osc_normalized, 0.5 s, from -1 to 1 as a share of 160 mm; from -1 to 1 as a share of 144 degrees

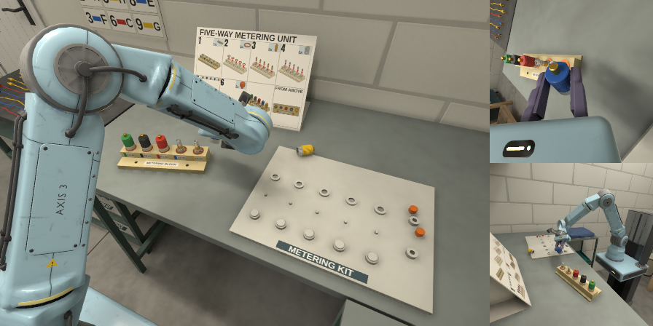R 622 16 131, 48 67 -57, 54 -73 -41, 29. Base. Camera 118 -313 599, 63 33 -70, 42 -91 -5

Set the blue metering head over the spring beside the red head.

[-0.078, 0.581, -0.004, -0.010, -0.163, 0.044, 0.43, 0.000, 0.000, 0.000]
